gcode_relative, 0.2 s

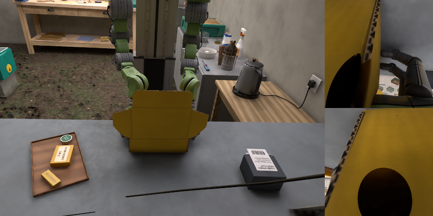R 581 -120 14, 56 -9 -82, 6 100 -7, 5, tips 18 -15 128, 18 6 125, -18 7 128, -18 -15 129. L 584 117 14, 55 -8 -83, 5 100 -6, 7, tips 18 9 126, 18 -14 126, -18 -12 128, -18 9 130. Base. Camera 1347 -79 674, -84 9 -54, 7 100 6

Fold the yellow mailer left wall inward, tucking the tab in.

T1 G91 G1 X0.0 Y0.0 Z0.0 A0.0 B0.0 C0.0 S0.0
T2 G91 G1 X0.5 Y0.2 Z-3.7 A2.3 B0.0 C1.5 S3.2
T2 M100 (index) 0.0 0.7 -1.0
T2 M100 (middle) 0.0 -0.1 1.1
